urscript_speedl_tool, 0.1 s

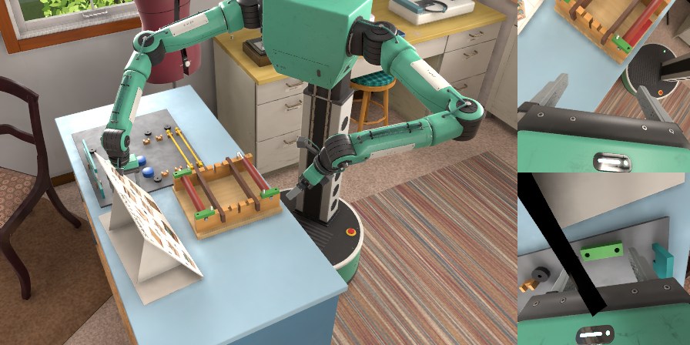R -467 1236 1365, 0 100 0, -93 0 -38, 76. L 130 1030 1153, -43 85 31, 57 -1 82, 110. Base. Camera 1267, 0 65 76, 100 0 0

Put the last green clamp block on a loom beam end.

speedl(in_tool([-0.001, -0.005, 0.015, 0.00, 0.00, 0.00]), a=5) # right
rq_move(79) # right
speedl(in_tool([0.000, 0.000, 0.000, 0.00, 0.00, 0.00]), a=5) # left
rq_move(0) # left
set_base([0.000, 0.000, 0.00])
